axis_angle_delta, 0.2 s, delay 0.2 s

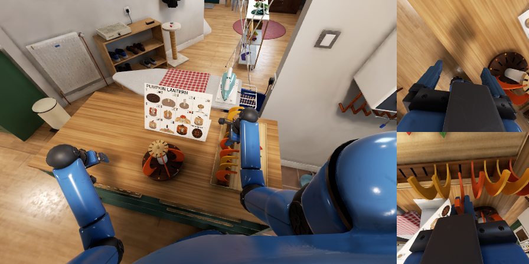R 512 -312 1017, 13 22 -97, -91 40 -3, 10. L 536 313 1089, 37 8 -93, 21 -98 0, 94. Base. Camera 101 -23 1740, 57 -18 -80, -30 -95 0

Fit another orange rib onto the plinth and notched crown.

right position: 1.0 4.1 2.0; rotation: -0.15 -0.22 0.96 31.8; gripper: 0.0
left position: 0.0 0.0 0.0
base: 0.0 0.0 0.0
